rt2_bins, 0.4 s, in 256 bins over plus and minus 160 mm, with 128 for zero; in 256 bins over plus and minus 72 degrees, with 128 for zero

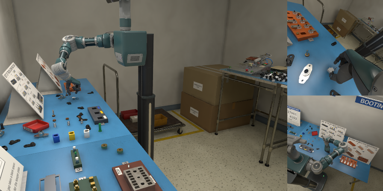R 402 -127 950, 7 -16 -99, -92 -40 0, 19, tips 15 23 124, 15 71 125, 6 43 74, -10 41 66, -22 39 59. Base. Camera 543 1381 1389, -39 -87 -30, -91 41 1

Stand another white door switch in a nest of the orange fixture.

0 127 128 130 122 126 95 204 128 128 128 128 128 128 128 128 128 128 128 128 128 128 128 128 128 128
